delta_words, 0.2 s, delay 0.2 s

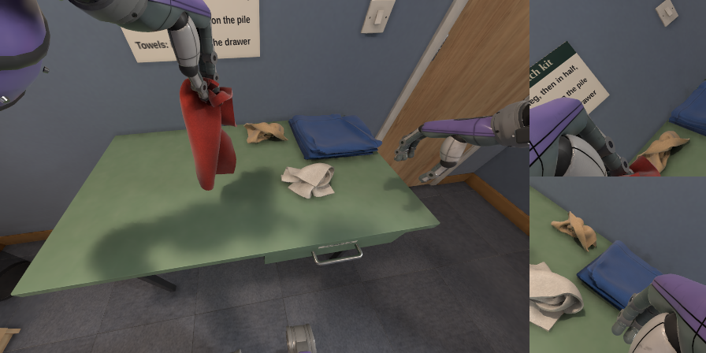R 328 278 276, -7 100 -2, -25 0 97, 51, tips 15 14 124, 21 80 126, 4 80 126, -13 80 121. L -87 113 290, 5 97 25, -19 26 -95, 4, tips 11 -31 125, 23 -48 125, 4 -52 127, -13 -48 122. Base. Head -9 49. Camera 1246, 0 75 66, 100 0 0

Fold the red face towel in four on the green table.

R right 0t500500500r500500500 L right 0 close 4t506476492i497510496m501508496r500501499 B500567499
